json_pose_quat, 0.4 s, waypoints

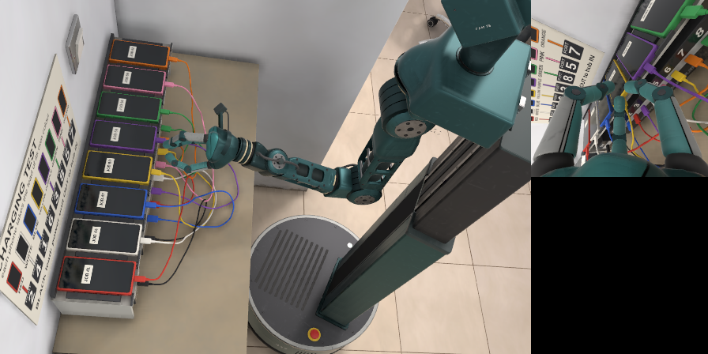R 513 183 177, 89 36 -28, -27 -9 -96, 18, tips 0 -17 152, 15 9 152, -15 8 152. Base. Camera 205 733 1228, 7 -49 -87, -89 -41 17
{"arm": {"position": [0.513, 0.183, 0.177], "rotation": [0.500, -0.661, 0.453, -0.330], "gripper": 0.018, "thumb": [0.000, -0.017, 0.152], "index": [0.015, 0.009, 0.152], "middle": [-0.015, 0.008, 0.152]}, "base": [0.000, 0.000, 0.000]}

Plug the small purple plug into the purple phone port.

{"arm": {"position": [0.508, 0.198, 0.177], "rotation": [0.476, -0.665, 0.482, -0.316], "thumb": [0.000, -0.018, 0.153]}, "base": [0.000, 0.000, 0.001]}
